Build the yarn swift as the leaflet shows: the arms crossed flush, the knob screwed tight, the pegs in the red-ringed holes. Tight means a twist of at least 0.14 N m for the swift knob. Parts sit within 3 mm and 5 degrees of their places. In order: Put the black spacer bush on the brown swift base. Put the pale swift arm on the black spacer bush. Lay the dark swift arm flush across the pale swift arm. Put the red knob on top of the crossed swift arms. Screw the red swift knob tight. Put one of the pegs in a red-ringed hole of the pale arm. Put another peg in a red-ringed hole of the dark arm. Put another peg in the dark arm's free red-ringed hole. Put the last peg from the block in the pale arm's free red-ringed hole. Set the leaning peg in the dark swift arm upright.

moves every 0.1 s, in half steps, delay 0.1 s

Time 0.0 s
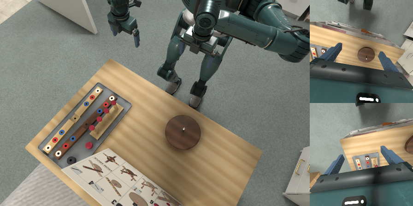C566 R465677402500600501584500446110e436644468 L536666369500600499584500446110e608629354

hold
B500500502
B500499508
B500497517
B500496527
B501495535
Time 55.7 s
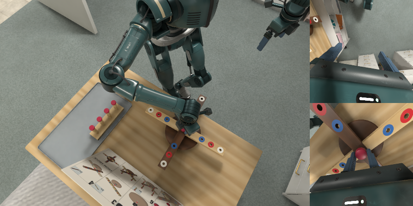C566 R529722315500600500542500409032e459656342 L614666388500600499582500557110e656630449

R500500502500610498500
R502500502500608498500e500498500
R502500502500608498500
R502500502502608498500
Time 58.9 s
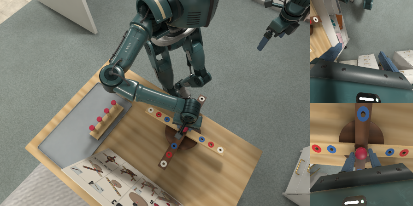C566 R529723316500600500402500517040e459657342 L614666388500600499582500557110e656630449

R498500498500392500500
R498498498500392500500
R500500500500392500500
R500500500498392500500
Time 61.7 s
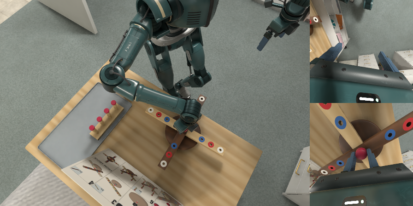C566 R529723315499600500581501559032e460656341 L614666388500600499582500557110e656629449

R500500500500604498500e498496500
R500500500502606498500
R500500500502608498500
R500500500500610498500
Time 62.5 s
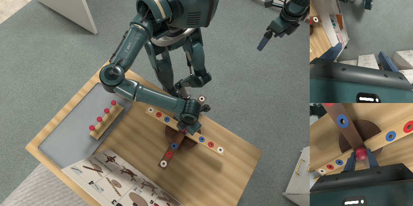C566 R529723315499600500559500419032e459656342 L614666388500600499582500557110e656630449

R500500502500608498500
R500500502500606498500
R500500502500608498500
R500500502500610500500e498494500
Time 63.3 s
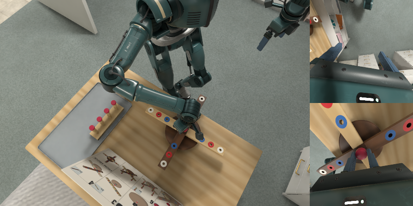C566 R529723315500600500417500444032e459656342 L614666388500600499582500557110e656630449

R502500502502608498500
R502500502502608498500e500500500
R502502502502608498500
R502502502502608498500
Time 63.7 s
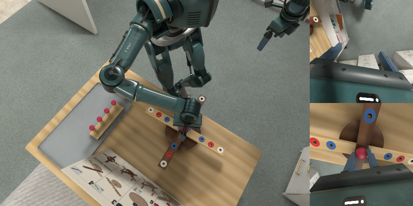C566 R529723316499600500402499521032e459657342 L614666388500600499582500557110e656629449

R502502502502608498500
R502502502500608498500e498496500
R502502502500606498500
R502502502500600498500
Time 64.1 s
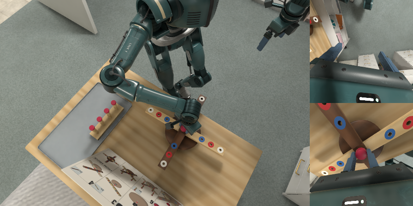C566 R529723315499600500447500585032e459657342 L614666388500600499582500557110e656630449

R502500502500564498500
hold
R502500502500504498500
hold
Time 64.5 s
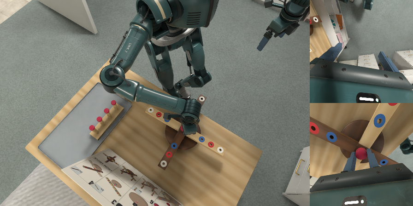C566 R529723315499600500483500599032e459657342 L614666388500600499582500557110e656630449

R502500502500500500514
R502500502500498500508
hold
hold
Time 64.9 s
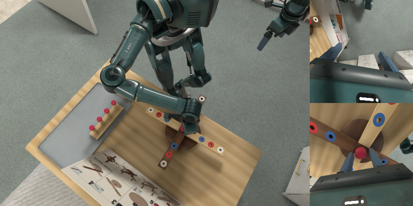C566 R530723316500600500483500599042e460657341 L614666389500600499582500557110e656630449

R498500500500492500500
R500500500500456500500
R500500500500416500500
R498500500500396500500
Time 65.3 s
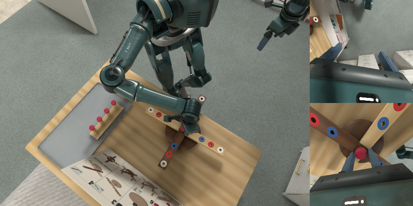C566 R530723316500600500461500592040e459657342 L614666388500600499582500557110e656630449

R498500500498392500500e500496500
R498500502498392500500
R500500500498392500500
R498500500500392500500
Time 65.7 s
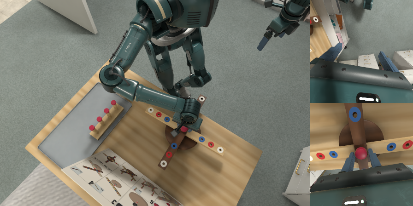C566 R529723316500600500407500537040e459657342 L614666388500600499582500557110e656630449

R498500500500392502500e498494500
R498500500498392502500
R500500498498392500500
R500500498500392500500
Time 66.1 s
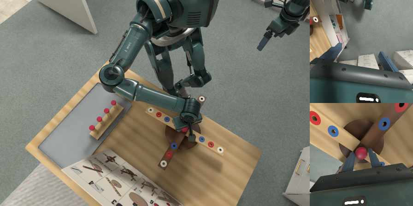C566 R529723316500600500409500458040e459656342 L614666388500600499582500557110e656630449

R500500498500392500500
R500500500500392500500e498492500
R498500498498392500500
R500500498498392500500
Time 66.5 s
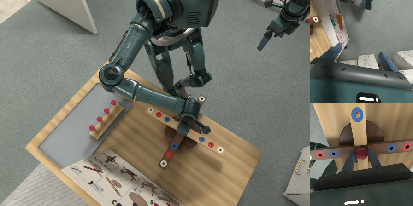C566 R529723316500600500467500406040e459656342 L614666388500600499582500557110e656630449

R500502500500392502500
R500500498500392502500
R502498498500390500500
R502500500498392500500
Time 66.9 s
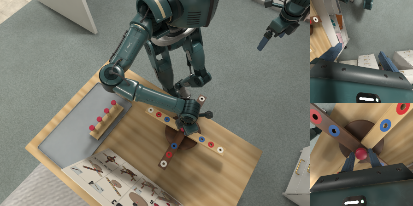C566 R529723315500600500545500411040e459656342 L614666388500600499582500557110e656630449

R502500500498392500500e504494498
R502500500500392500500
R502498500500394500500
R500500500498394502500
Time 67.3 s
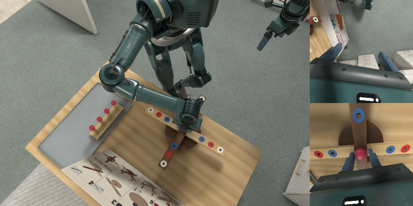C566 R529723315500600500596500471040e459656342 L614666388500600499582500557110e656630449

R500500500498390502500
R502500502500392500500
R502500502500400500500e500496500
R500500500500436500500
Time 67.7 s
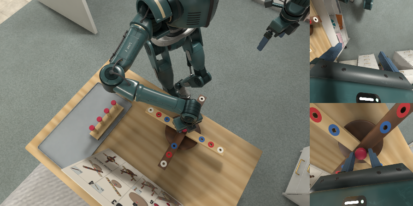C566 R529723315500600500588500548040e459656342 L614666388500600499582500557110e656630449

hold
R500502500
R500500500500500500480
R500500500
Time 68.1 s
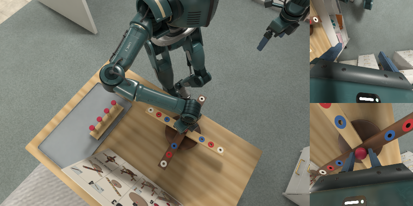C566 R529723315500600500577500564040e459655341 L614666388500600499582500557110e656629449

hold
hold
R502500502500508500500
R500500502500546500500
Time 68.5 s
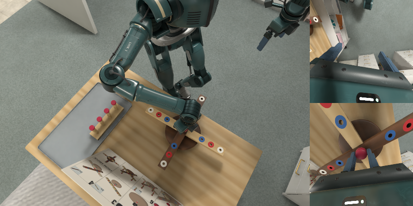C566 R529723315500600500577500564033e459656342 L614666388500600499582500557110e656629449

R500500500500586500500
R500500500500604500500
R500500500502608500500e498498500
R500500502502608498500
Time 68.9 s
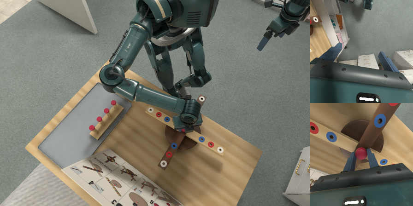C566 R529723315500600500600500507033e459656342 L614666388500600499582500557110e656629449

R500500502500608498500
R500500502502608498500
R500500502502608498500e500498500
R500500502500608498500
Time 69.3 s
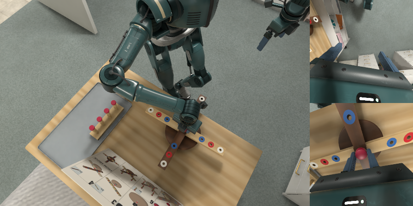C566 R529723315500600500574500433033e459656342 L614666388500600499582500557110e656630449

R500500502500608498500
R500500502502608498500
R500500502500608498500
R500500502500610498500e498494500
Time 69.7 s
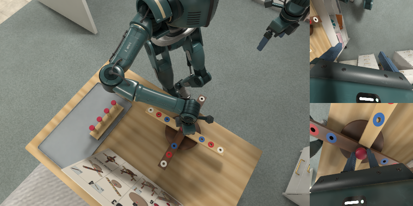C566 R529723315500600500503500400033e459656342 L614666388500600499582500557110e656629449

R502500502502610498500
R502500502502610498500
R502500502502608498500
R502502502502608498500
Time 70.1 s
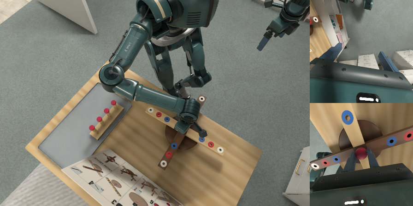C566 R529723316500600500430500429033e459656342 L614666388500600499582500557110e656630449

R502502502502608498500
R502502502502608498500
R502502502502608498500
R502502502502610498500e498494500
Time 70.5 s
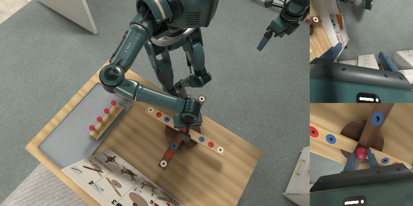C566 R529723316499600499400499490033e459657342 L614666388500600499582500557110e656630449

R502502502502608498500
R502502502502608498500
R502502500500608498500
R502502500500608498500
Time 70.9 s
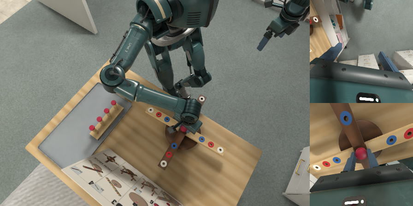C566 R529723316499600500431499573033e460657341 L614666388500600499582500557110e656630449

R502502500500600498500
R502502500500564498500
R502500502500524498500
hold
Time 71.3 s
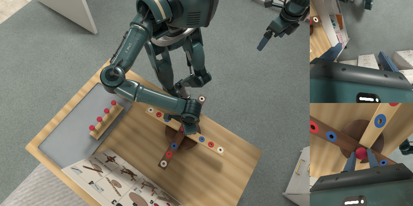C566 R529723315499600500483500599033e460658341 L614666388500600499582500557110e656630449

hold
R500500502500498498514
R500500502500498498508
R500500500
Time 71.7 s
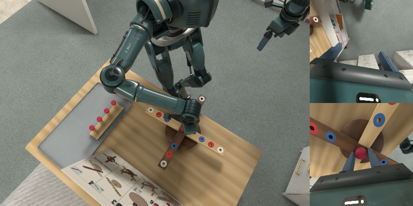C566 R530723316500600500483500599041e460658342 L614666388500600499582500557110e656630449

hold
R500502498500492500500
R500500500498456500500
R500500500498416500500e498492500
R498500500500394502500
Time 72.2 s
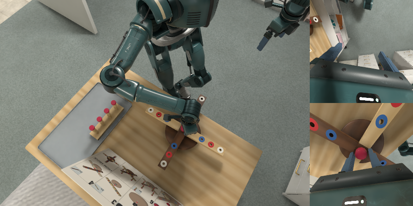C566 R530723316500600500470500595041e459658342 L614666388500600499582500557110e656630449

R498500500500392502500
R498500502500392500500
R498500502498392500500
R500500500498392500500
